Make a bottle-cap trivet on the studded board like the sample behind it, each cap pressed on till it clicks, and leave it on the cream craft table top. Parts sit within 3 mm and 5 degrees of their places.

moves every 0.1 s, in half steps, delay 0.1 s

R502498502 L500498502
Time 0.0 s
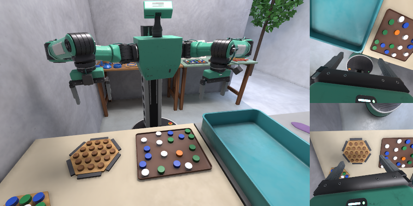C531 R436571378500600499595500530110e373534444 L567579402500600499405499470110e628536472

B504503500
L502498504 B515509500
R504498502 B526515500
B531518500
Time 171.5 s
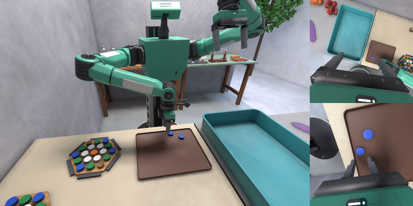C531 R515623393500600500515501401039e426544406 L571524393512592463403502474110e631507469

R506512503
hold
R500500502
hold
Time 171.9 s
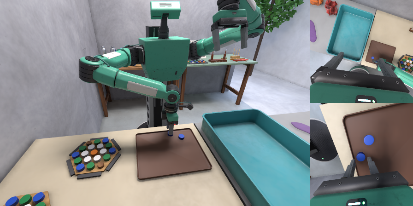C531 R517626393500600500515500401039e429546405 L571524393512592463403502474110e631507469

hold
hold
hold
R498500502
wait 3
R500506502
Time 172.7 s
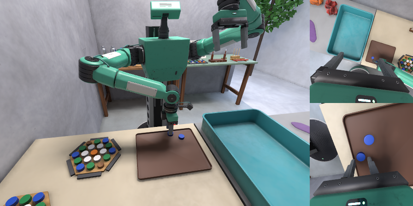C531 R517626393500600500515500401039e429546405 L571524393512592463403502474110e631507469

R498514502
R498516502
R500514500
R500508502
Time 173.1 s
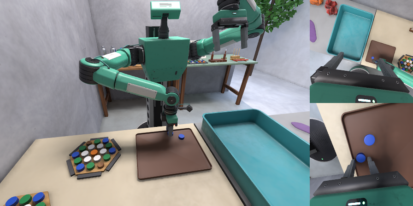C531 R517629393500600500515500401039e429547405 L571524393512592463403502474110e631507469

hold
R500498502
R500498502500500500462
hold
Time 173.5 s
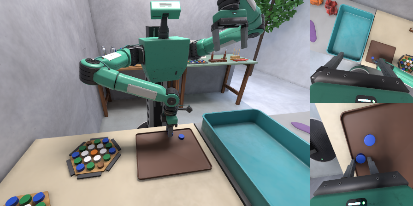C531 R517630393500600500515500401039e429548405 L571524393512592463403502474110e631507469

hold
hold
R500496502
R496482500
R486466499500502500500
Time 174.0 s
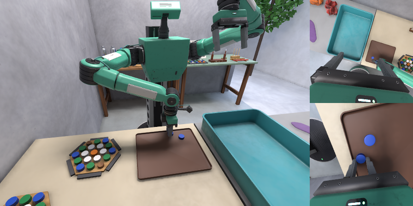C531 R517630393500600500515500401029e429548405 L571524393512592463403502474110e631507469

R459460494500512500500
R433464491500524500500
R412472487500530500500
R398480487500532500500e416488539
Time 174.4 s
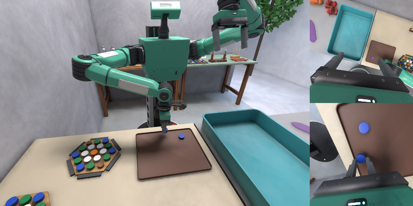C531 R507622392500600500503500400029e421545408 L571524393512592463403502474110e631507469

R394488485500532500500
R396490485500532502500
R396494485500532502500
R396496485500532502500
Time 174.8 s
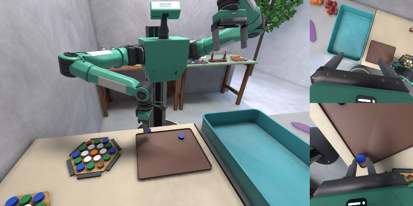C531 R484620388500600500480500402029e402543418 L571524393512592463403502474110e631507469

R398498485500530500500
R398496483500530500500e436504557
R396498483500532502500e442502557
R396498485500532502500e448506556
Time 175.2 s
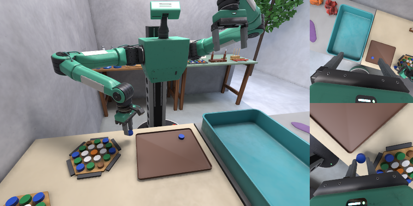C531 R462620385501600500458500409029e386545430 L571524393512592463403502474110e631507469

R396498485500532502500e450510558
R396498485500532502500e456512555
R396500485500530502500e463512550
R398502485498530502500e469506548
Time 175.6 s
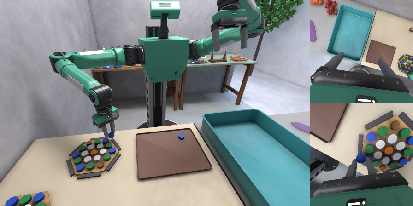C531 R440620381500600501438501422029e375547443 L571524393512592463403502474110e631507469

R404504486498530500500
R414504487500530500500
R435508491500518502500
R453510493
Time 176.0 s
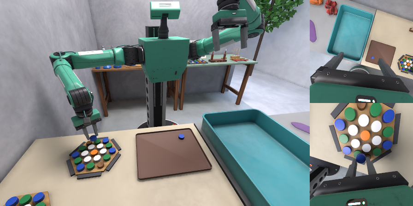C531 R420621378501600501423501437029e368549453 L571524393512592463403502474110e631507469

R475510497
R490508501
hold
hold
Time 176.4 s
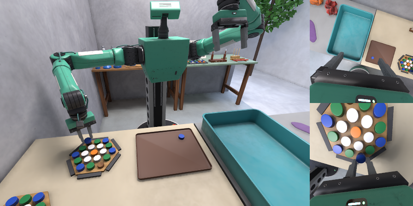C531 R415624378500600500422500437029e367550455 L571524393512592463403502474110e631507469

hold
hold
hold
R502496502
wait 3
R503504506
R501512508
R501516506
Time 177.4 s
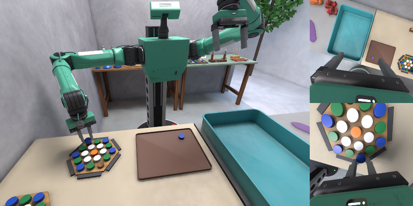C531 R415624378500600500422500437029e367550455 L571524393512592463403502474110e631507469

R500516504500502498500
R500516502
R500514502
R502510502
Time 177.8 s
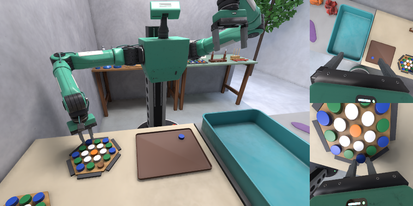C531 R415628378500600500422501437029e367550455 L571524393512592463403502474110e631507469

R502510502
hold
hold
R502500502
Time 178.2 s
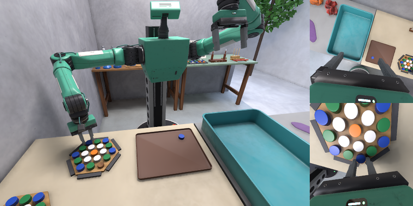C531 R415629378500600500422500438029e367550455 L571524393512592463403502474110e631507469

R502492502
R502490502
hold
hold
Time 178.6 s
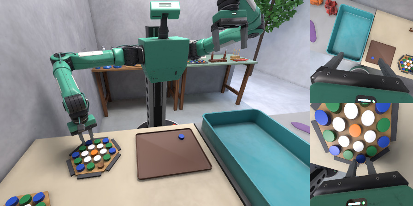C531 R415629378500600500422501437029e367550455 L571524392512592463403502474110e631507469

hold
hold
hold
R500500502
R500502502498500500510
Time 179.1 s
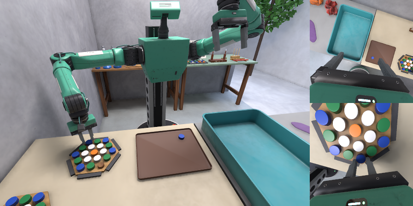C531 R415628378500600500422501437029e367550455 L571524393512592463403502474110e631507469

R500502502498500500505
R502496504
R508484503
R519470504500500502505
